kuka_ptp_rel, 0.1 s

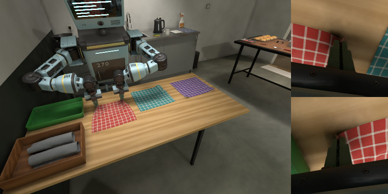R joints 99 45 -96 128 -103 85 -96, 334 -168 32, -12 0 -99, 1 100 -1, 3. L joints 106 19 -102 116 -97 79 -82, 330 29 34, -14 -1 -99, -1 100 -1, 3. Torso joints 423. Base. Camera 1232 -75 681, -77 26 -59, 34 94 -4

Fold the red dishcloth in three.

R: PTP_REL {A1 0.69, A2 -0.50, A3 0.94, A4 -2.05, A5 3.44, A6 1.07, A7 -1.76}
R: GRIP(5.6)
L: PTP_REL {A1 0.25, A2 0.15, A3 1.10, A4 -1.86, A5 3.12, A6 0.87, A7 -2.39}
L: GRIP(5.3)
